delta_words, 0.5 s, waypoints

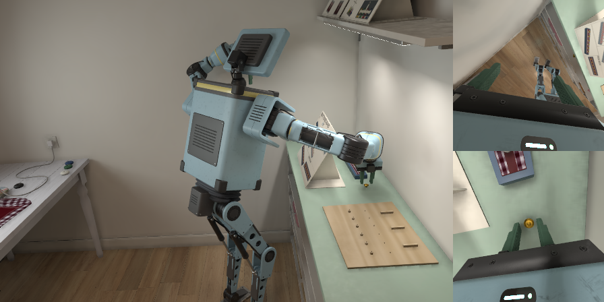R 587 838 1532, 0 99 13, 100 1 -7, 33. L 60 421 2101, 0 100 1, 60 1 -80, 110. Base. Camera 1670, -4 37 93, 100 10 0

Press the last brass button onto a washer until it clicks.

R up 2 tipnear 7 tipleft 1 B500500500
